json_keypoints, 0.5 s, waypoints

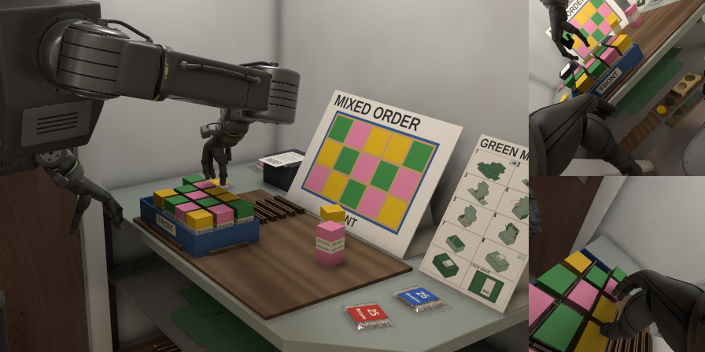R 501 79 127, -1 -5 -100, 18 98 -5, 44, tips 12 10 105, 20 67 106, 6 67 105, -8 34 53, -18 33 48. L 240 157 53, -8 0 -100, -98 21 8, 81, tips 13 10 103, 18 -89 104, 3 -90 105, -11 -90 102, -24 -88 86. Base. Camera -448 -1187 678, 62 72 -33, 76 -65 0
{"right": {"points": [501.8, 84.7, 247.2, 495.0, 47.6, 128.9, 506.7, 110.8, 125.9], "thumb": [11.8, 10.4, 104.7], "index": [19.9, 67.4, 105.6], "middle": [5.8, 67.2, 105.2], "ring": [-8.2, 33.5, 52.8], "little": [-18.4, 32.8, 48.0]}, "left": {"points": [249.6, 156.3, 172.9, 191.0, 167.0, 57.2, 289.1, 146.1, 49.3], "thumb": [12.7, 10.3, 103.3], "index": [17.7, -89.1, 104.2], "middle": [3.3, -89.5, 105.2], "ring": [-10.5, -90.1, 102.1], "little": [-23.6, -87.9, 85.7]}, "base": [0.0, 0.0, 0.000]}

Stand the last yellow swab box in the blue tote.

{"right": {"points": [611.5, -109.0, 241.0, 599.2, -139.6, 121.2, 623.1, -80.0, 120.8], "thumb": [12.1, 10.8, 104.7], "index": [19.9, 67.7, 105.6], "middle": [5.0, 67.6, 105.2], "ring": [-8.2, 33.5, 54.8], "little": [-18.2, 32.5, 49.6]}, "left": {"points": [249.5, 155.8, 173.0, 191.0, 166.5, 57.3, 289.1, 145.6, 49.5]}}
